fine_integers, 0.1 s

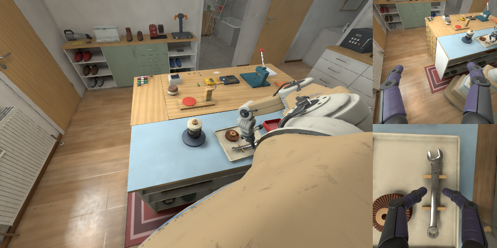R 143 -630 903, -19 -39 -90, -90 44 0, 30, tips 0 -24 146, 0 23 147. L 296 491 1345, 55 -66 -51, -73 -68 8, 126, tips 0 75 146, 0 -74 147. Base. Head -42 48. Camera 56 -27 1585, 50 -46 -74, -67 -74 1
14350,-63009,90323,14485,-23236,3322,3048,0,-2398,14628,0,2309,14682,29568,49122,134519,22101,-9080,12037,12610,0,7457,14601,0,-7410,14653,0,0,0,-7316,8458

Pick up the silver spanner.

14291,-62974,89802,14479,-23182,3390,3065,0,-2399,14633,0,2334,14689,29571,49121,134528,22113,-9087,12049,12610,0,7458,14600,0,-7410,14652,-1,-4,-2,-7308,8457
